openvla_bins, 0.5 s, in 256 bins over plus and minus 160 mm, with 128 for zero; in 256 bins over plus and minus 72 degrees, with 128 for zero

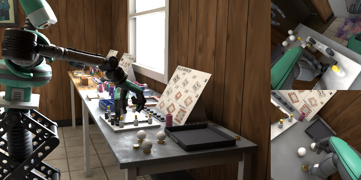R -15 80 1210, 0 98 19, 90 -9 44, 43, tips 15 18 124, 24 76 126, 6 76 125, -10 40 66, -21 39 60. L -92 122 1582, 1 98 18, 1 -18 98, 0, tips 15 -41 124, 23 -50 125, 6 -49 125, -10 -41 60, -21 -40 54. Base. Camera 1222, -1 -98 -19

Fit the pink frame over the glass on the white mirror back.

128 128 128 128 128 128 115 128 128 128 128 128 128 128 128 128 128 128 128 128 128 128 128 103 123 128 128 128 0 128 128 128 128 128 128 128 128 128 128 128 128 128 128 128 128 128 128
